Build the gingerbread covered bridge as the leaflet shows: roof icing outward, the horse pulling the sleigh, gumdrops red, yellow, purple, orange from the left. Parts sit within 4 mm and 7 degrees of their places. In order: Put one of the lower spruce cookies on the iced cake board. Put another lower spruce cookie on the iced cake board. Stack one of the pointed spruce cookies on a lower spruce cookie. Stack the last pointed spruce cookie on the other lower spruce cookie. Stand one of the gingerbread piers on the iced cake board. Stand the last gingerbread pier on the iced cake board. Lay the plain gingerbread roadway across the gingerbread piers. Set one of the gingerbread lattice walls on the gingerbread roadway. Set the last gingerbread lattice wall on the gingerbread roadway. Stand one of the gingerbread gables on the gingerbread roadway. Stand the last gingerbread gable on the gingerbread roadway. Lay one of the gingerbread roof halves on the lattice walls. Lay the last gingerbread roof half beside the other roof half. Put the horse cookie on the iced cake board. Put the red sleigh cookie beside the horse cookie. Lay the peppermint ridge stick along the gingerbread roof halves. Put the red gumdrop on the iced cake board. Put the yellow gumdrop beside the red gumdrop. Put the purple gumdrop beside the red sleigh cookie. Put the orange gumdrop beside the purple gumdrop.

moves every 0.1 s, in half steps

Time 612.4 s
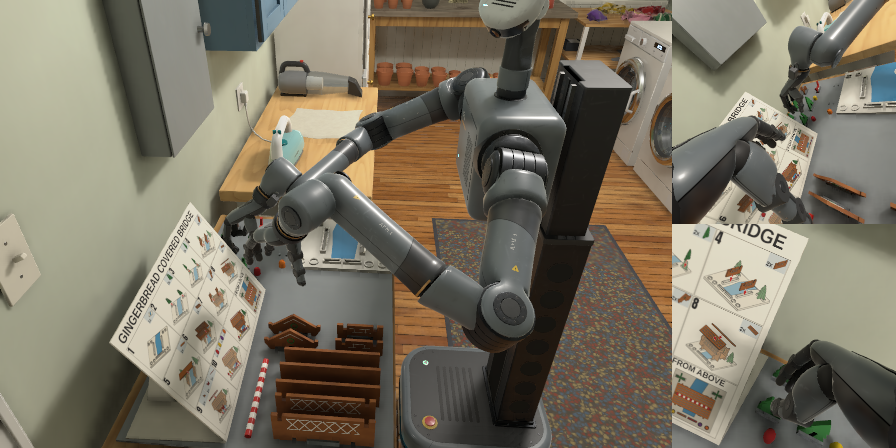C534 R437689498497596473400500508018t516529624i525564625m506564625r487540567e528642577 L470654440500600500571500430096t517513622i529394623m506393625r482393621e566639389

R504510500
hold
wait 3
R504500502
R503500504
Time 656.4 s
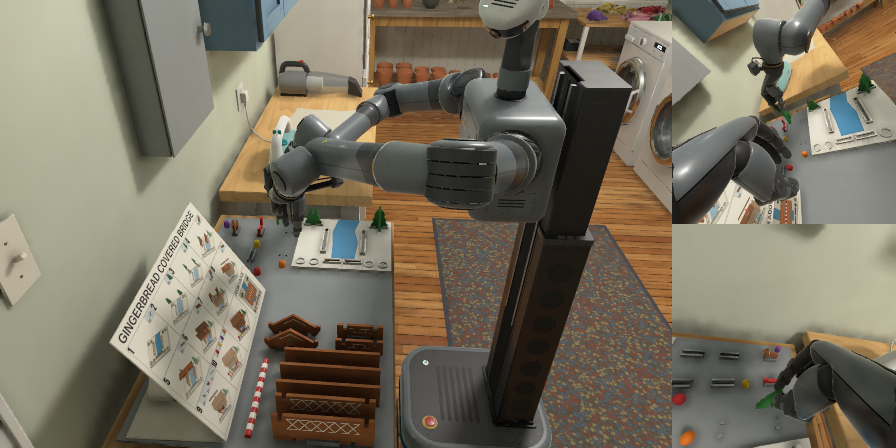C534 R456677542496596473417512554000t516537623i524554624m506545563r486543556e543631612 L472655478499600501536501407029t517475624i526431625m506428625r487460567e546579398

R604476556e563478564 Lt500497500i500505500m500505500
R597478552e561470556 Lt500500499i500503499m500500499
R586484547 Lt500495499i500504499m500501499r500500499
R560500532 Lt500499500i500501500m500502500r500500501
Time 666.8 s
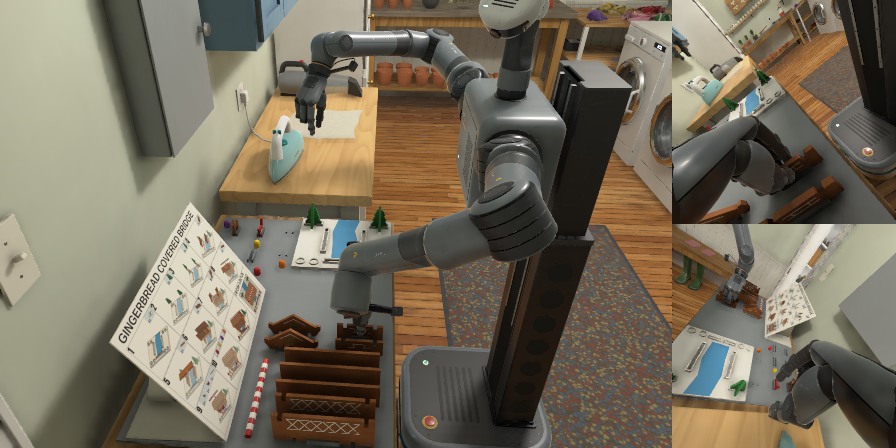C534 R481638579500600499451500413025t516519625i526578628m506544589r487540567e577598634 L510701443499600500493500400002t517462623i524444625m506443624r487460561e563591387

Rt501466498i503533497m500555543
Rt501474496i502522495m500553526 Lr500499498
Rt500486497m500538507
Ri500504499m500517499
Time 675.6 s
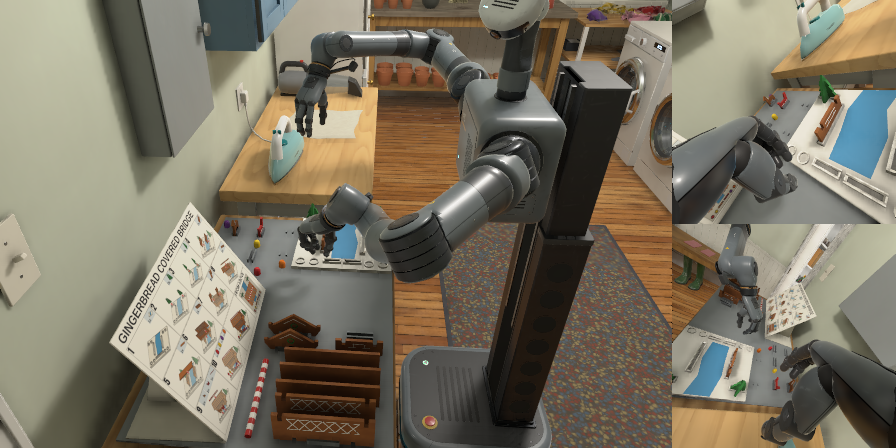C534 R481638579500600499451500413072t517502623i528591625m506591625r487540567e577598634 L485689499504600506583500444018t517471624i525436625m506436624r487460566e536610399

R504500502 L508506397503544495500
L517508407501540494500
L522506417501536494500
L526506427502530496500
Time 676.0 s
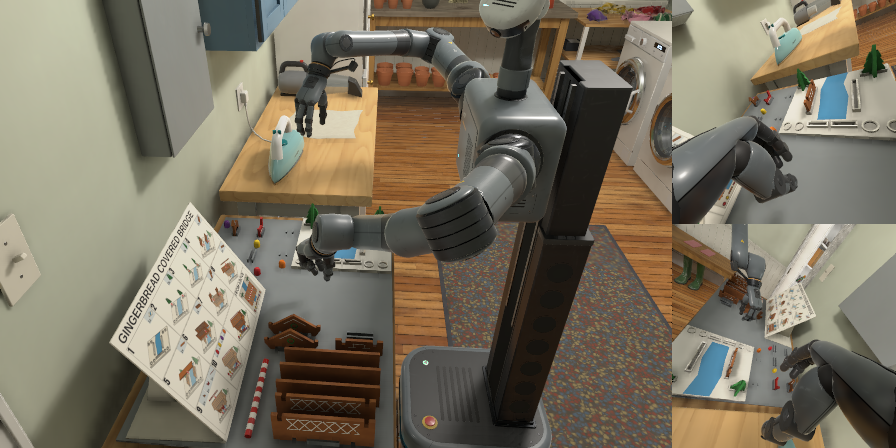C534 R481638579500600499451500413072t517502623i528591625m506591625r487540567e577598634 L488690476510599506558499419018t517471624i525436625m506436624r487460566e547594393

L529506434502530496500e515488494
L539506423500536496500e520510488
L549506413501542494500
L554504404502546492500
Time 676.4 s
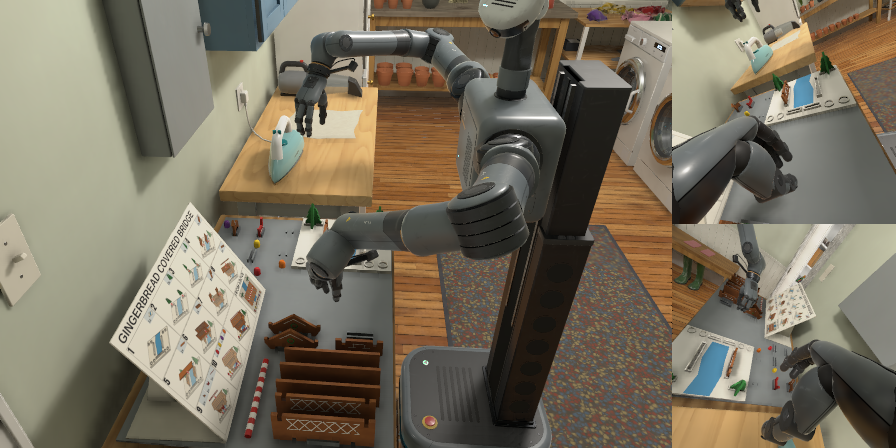C534 R481638579500600499451499413072t517502623i528591625m506591625r487540567e577598634 L496690459513599504535499406018t517471624i525436625m506436624r487460566e557592388

L555504402502548492500
L553506406502546492500
L549506410502542492500
L536512433501532494500
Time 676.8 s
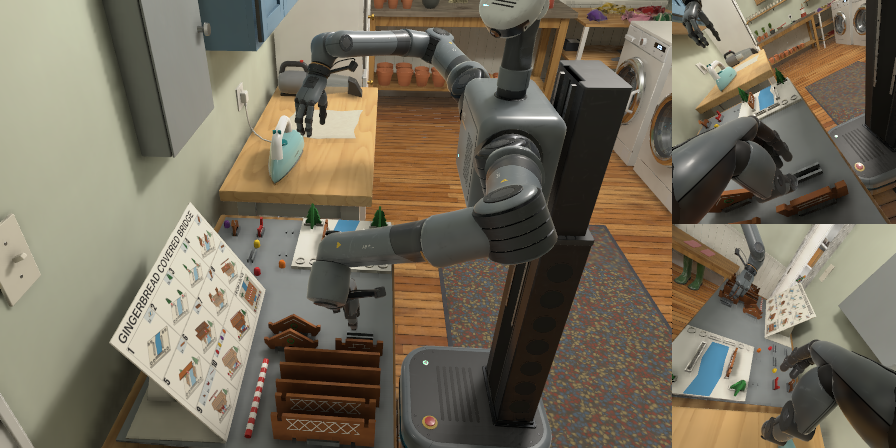C534 R481638579500600499451499413072t517502623i528591625m506591625r487540567e577598634 L507691438518598500502500400018t517471624i525436625m506436624r487460566e564592386

L523524462500518496500
L511522483499508497500
hold
hold
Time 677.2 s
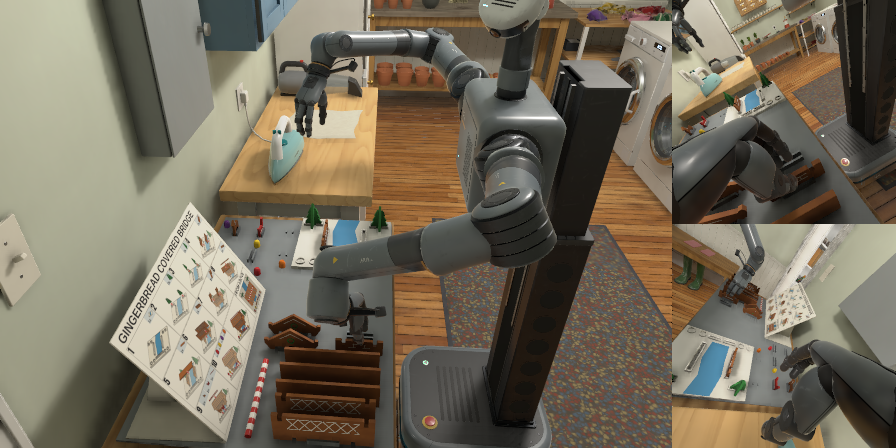C534 R481638579500600499451500413072t517502623i528591625m506591625r487540567e577598634 L510694433519598499494500400018t517471624i525436625m506436624r487460566e563593386

hold
hold
hold
L502514496
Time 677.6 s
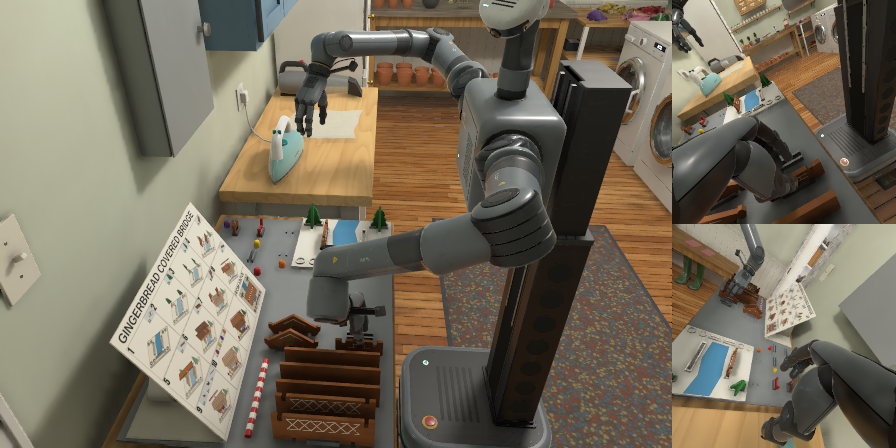C534 R481638579500600499451500413072t517502623i528591625m506591625r487540567e577598634 L510695433519598498494500400018t517471624i525436625m506436624r487460566e563593386

L501526494
L500530496
L502526496t500496499i500504499m500502500
L503518499t500493499i499507499m500504500
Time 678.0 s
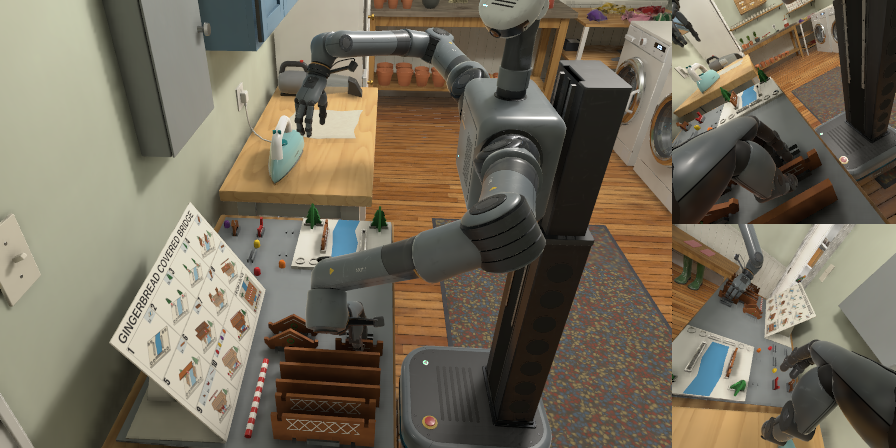C534 R481638579500600499451500413072t517502623i528591625m506591625r487540567e577598634 L509701432520598498494500400015t517469624i525438625m506437624r487460566e560595386

L503508499500500500500t500494500m500504500
Li500504500m500505500
Lt500497500i500504500m500505500
Lt500495500i500504500m500505500
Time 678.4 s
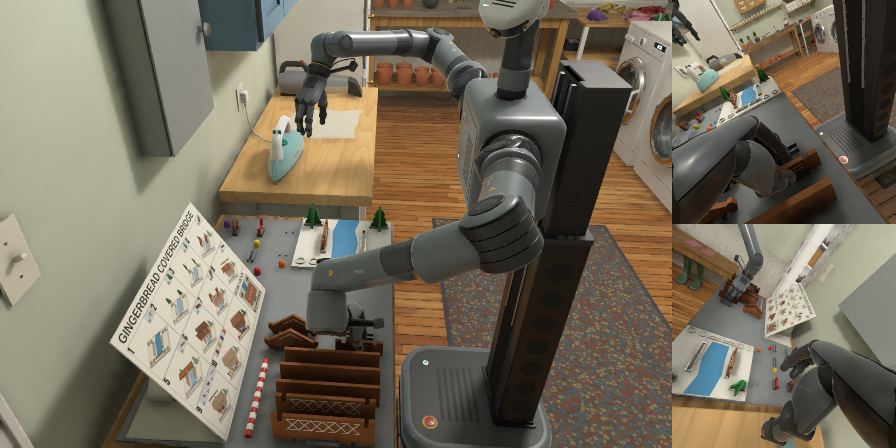C534 R481638579500600499451500413072t517502623i528591625m506591625r487540567e577598634 L509701432520598499494500400005t517464624i524443625m506443625r487460566e560596386

Lt500499500i500499500m500505500
Lt501496498i500501499m500501499
Lt501490496i500504498m500503497r500500498
Lt502485495i499507498m500505497r500500497
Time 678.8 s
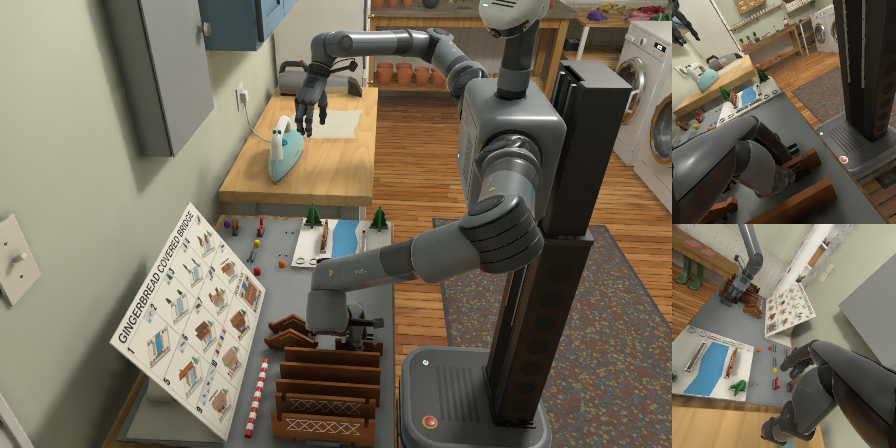C534 R481638579500600499451500413072t517502623i528591625m506591625r487540567e577598634 L509701432520598499494500400003t517463623i524443624m506443624r487460565e560596386

Lm500506497
Lr500500497
Lr500500497
Li499507497
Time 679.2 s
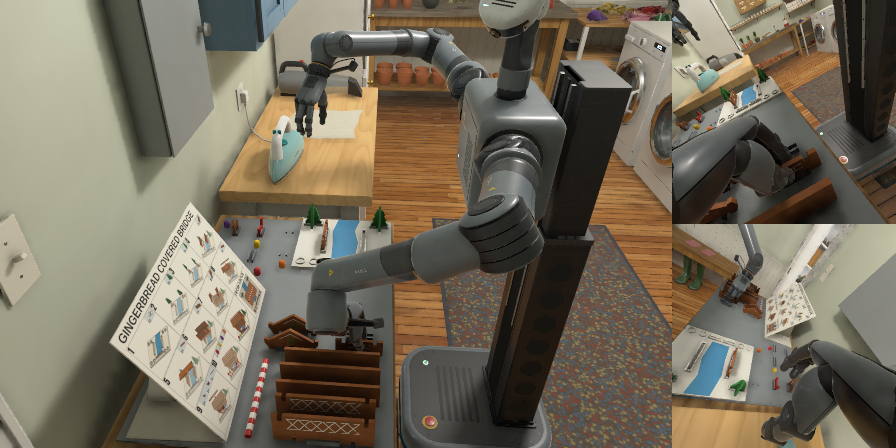C534 R481638579500600499451500413072t517502623i528591625m506591625r487540567e577598634 L509701432520598499494500400002t517462623i524443625m506443624r487460561e560596386

L504500502r500500497
hold
hold
Lr500499498
hold
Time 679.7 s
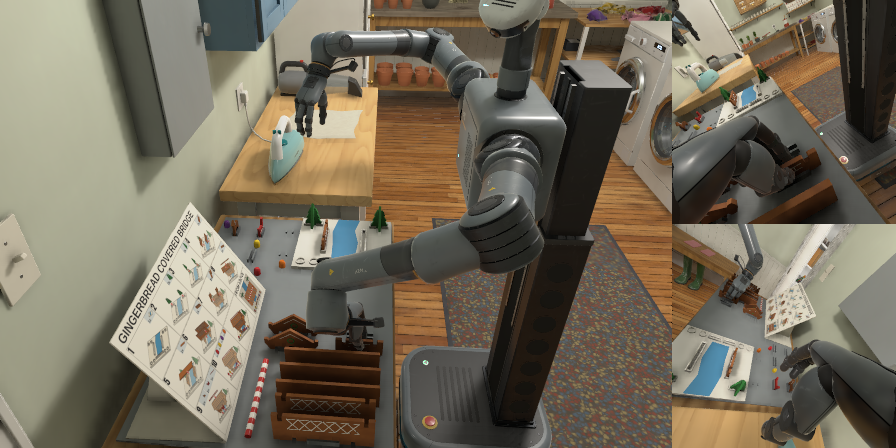C534 R481638579500600499451500413072t517502623i528591625m506591625r487540567e577598634 L509701432520598499494500400002t517462623i524443624m506443624r487459558e560596386

L503492499
L503476499r500499499
L503468515500492500500
L504472543500480500500
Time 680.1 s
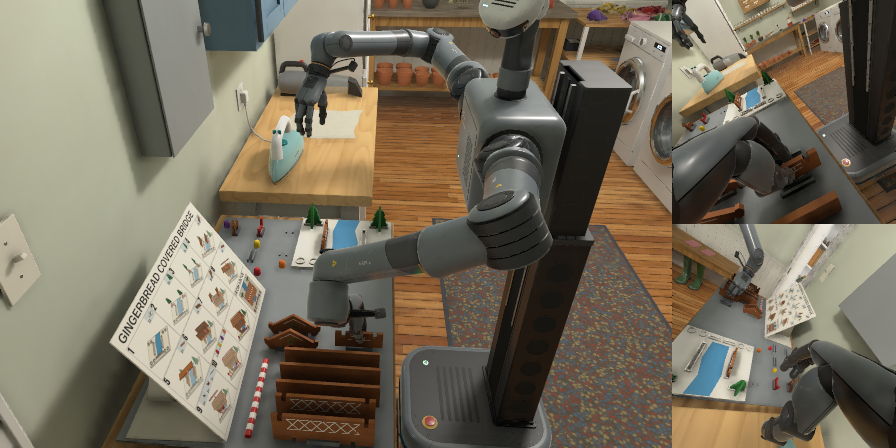C534 R481638579500600499451500413072t517502623i528591625m506591625r487540567e577598634 L509696435520598499498500400002t517462623i524443624m506443624r487458557e562594386

L502482572499468502500e485494506
L500490596499456502500
L499494602499452502500
L502498590499456502500
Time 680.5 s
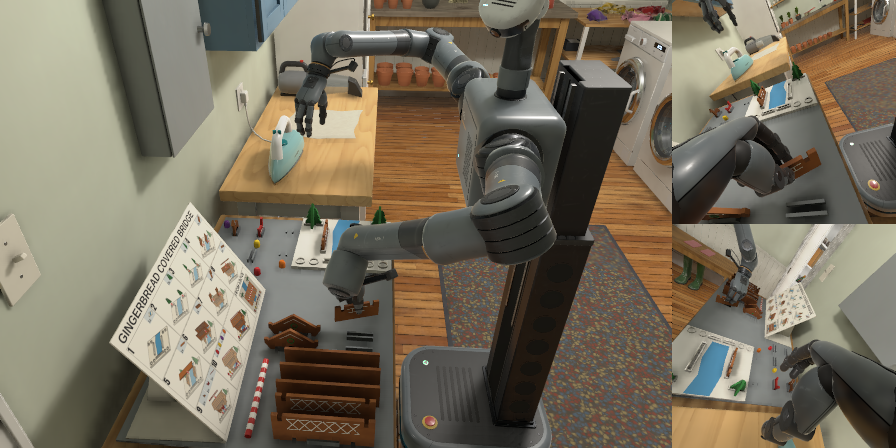C534 R481638579500600499451500413072t517502623i528591625m506591625r487540567e577598634 L508693455518598505530499405002t517462623i524443624m506443624r487458557e563592386

L502498581499460502500
L502498572499464502500
L504498564501470503500
L506500560501474503500
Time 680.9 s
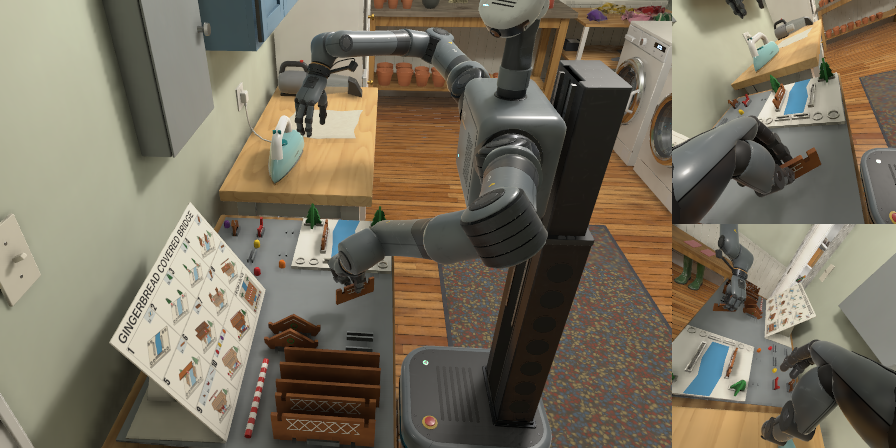C534 R481638579500600499451500413072t517502623i528591625m506591625r487540567e577598634 L508693470516598508552499415002t517462623i524443624m506443624r487458557e560594387

L507502558501476503500
L508500561499472502500e465558506
L509500575499464502500e460582506
Re469516494 L511500593500458504500e446600521
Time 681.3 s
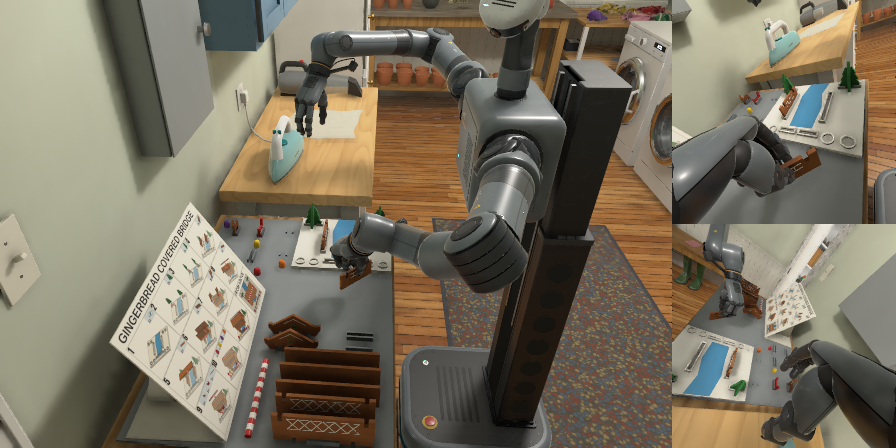C534 R481638579500600499451500413072t517502623i528591625m506591625r487540567e577598634 L508692485513599511571498429002t517462623i524443624m506443624r487458557e556605387

L514498605500452504500e429616539
L519496612500448504500e414624567
L521496616500446504500e406628597
L521498616498446504500e408622628
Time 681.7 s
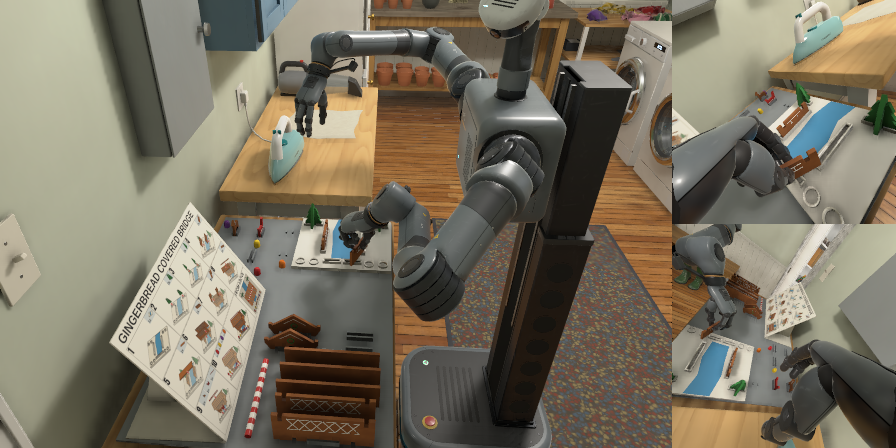C534 R481638579500600499451500413072t517502623i528591625m506591625r487540567e577597634 L511691510506599515593500462002t517462623i524443624m506443624r487458557e540631399

L520498611496450503500e423606647
L519498604496454503500e441580650
L516508575498466504500
L511518542498482504500
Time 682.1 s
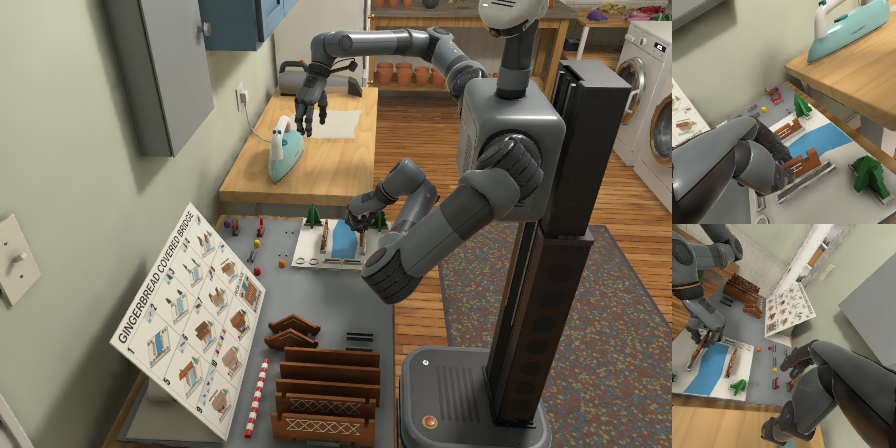C534 R481638580500600499451500413072t517502623i528591625m506591625r487540567e577597634 L514692529500599515600501491002t517462623i524443624m506443624r487458557e528649428

L508518515499492502500
L505510503
hold
hold
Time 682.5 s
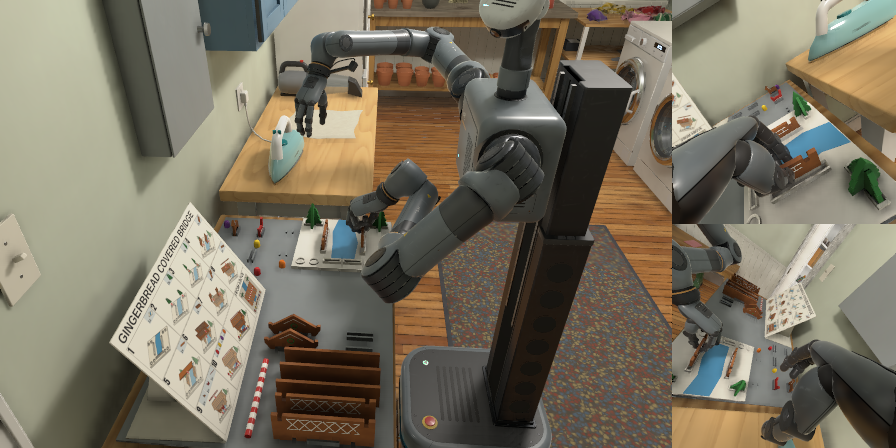C534 R481638579500600499451500413072t517502623i528591625m506591625r487540567e577597634 L514693530499599515600502493002t517462623i524443624m506443624r487458557e528652432

hold
L504504500
L504508500502502501500
L504512502
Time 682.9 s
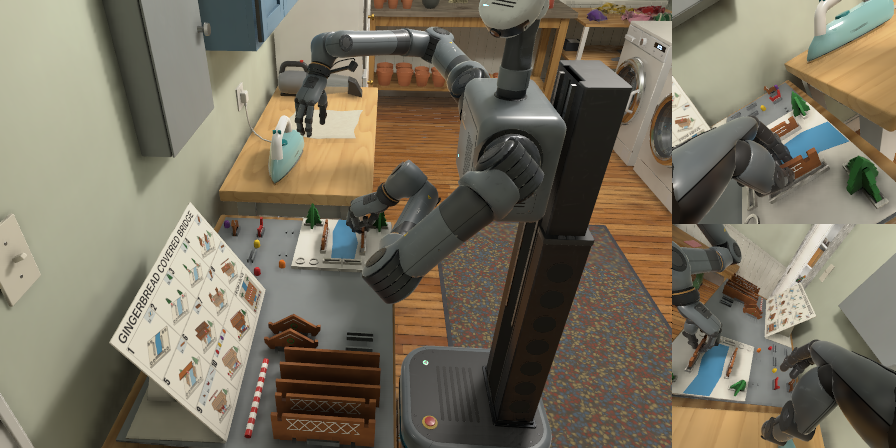C534 R481638579500600499451500413072t517502623i528591625m506591625r487540567e577597634 L514694531499599516600502493002t517462623i524443624m506443624r487458557e529652432

L504512502502500501500
L506512501503500499500
L504512500
L504510502
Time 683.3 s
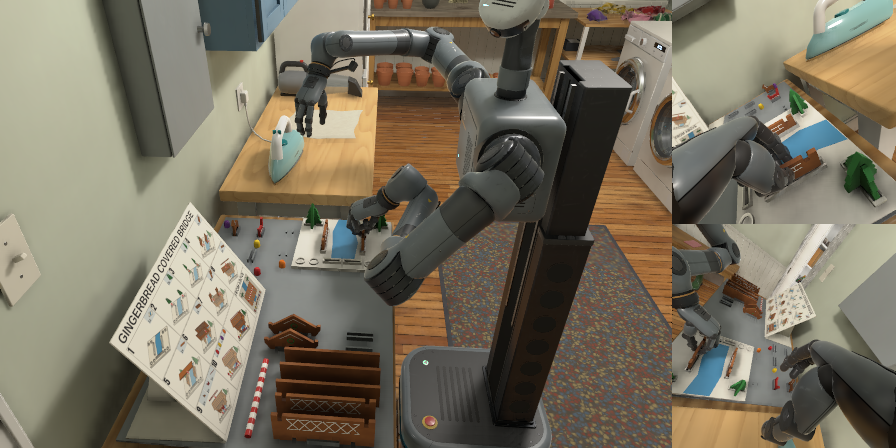C534 R481638579500600499451500413072t517502623i528591625m506591625r487540567e577597634 L515696531500599517600502493002t517462623i524443624m506443624r487458557e530653431

L503508506t501488496r500499499
L503508504502500501500
L503512499504500500500
L504512497507500499500
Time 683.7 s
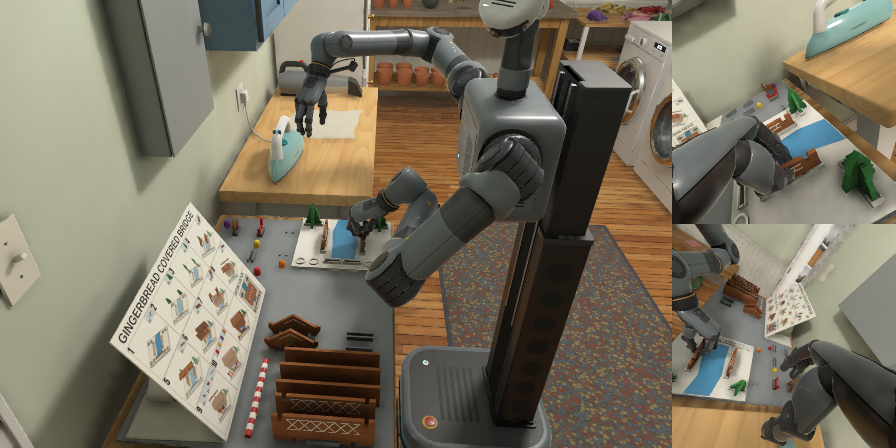C534 R481638579500600499451500413072t517502623i528591625m506591625r487540567e577597634 L515698532500598519600502493002t516462623i524443624m506443624r486457556e530654431

L503510495509500500500
L503508495
hold
hold
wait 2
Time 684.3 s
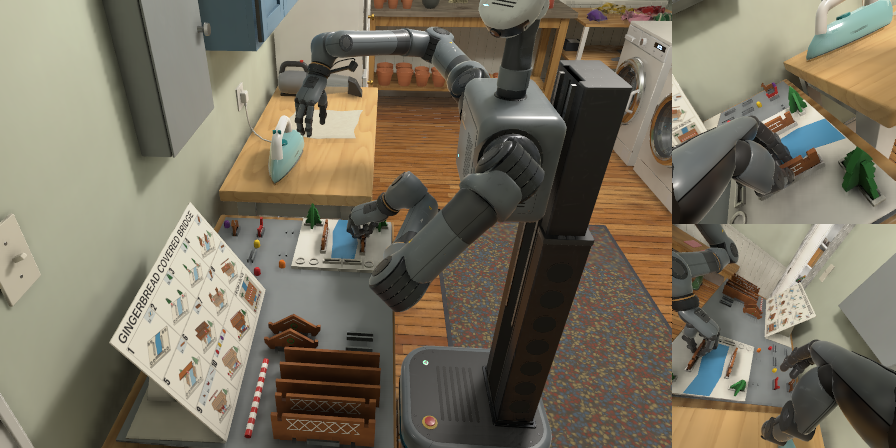C534 R481638579500600499451500413072t517502623i528591625m506591625r487540567e577597634 L515699531499598522600502493002t516462623i524443624m506443624r486457556e532654428

L500504500
hold
hold
Lt501489497
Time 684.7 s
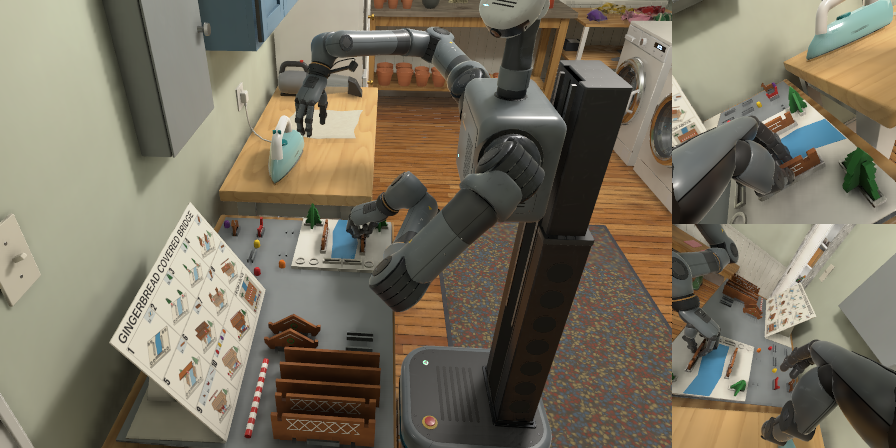C534 R481638579500600499451500413072t517502623i528591625m506591625r487540567e577597634 L514699531500598522600502493002t516462623i524444624m506443624r486457556e532654428

Lt501495499i500503499m500503499
Lt500500499i500499500m500499500
Lt500501500
Lt500501500i500498500m500498500
Lt500502500i500498500m500498500
